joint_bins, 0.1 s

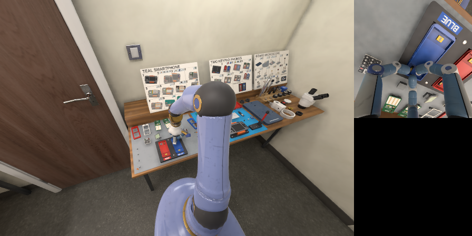R joints 17 21 17 117 -9 43 -86, 455 -20 17, 0 0 -100, -2 100 0, 14, tips 0 -15 132, 13 7 133, -13 7 132. Torso joints 382. Base. Camera 18 124 648, 69 -23 -69, -32 -95 0

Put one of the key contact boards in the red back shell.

128 127 128 128 128 129 128 27 128 128 128 128 128 128 128 128 128 128 128 128 128
